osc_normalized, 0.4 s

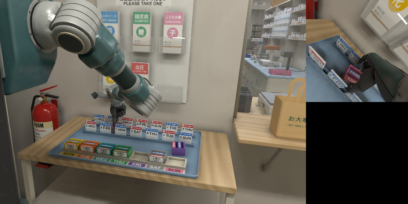R 641 -49 63, 1 1 -100, 97 23 1, 45, tips 15 6 125, 15 88 126, 6 43 74, -10 40 66, -21 39 59. Base. Camera -476 -450 527, 94 17 -28, 19 -98 3

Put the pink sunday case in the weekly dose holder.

[-0.001, 0.005, -0.043, 0.000, 0.000, 0.000, 0.05, 0.000, 0.000, 0.000, 0.000, 0.000, 0.000, 0.000, 0.000, 0.000, 0.000, 0.000, 0.000, 0.000, 0.000, 0.000, 0.000, 0.000, 0.000]
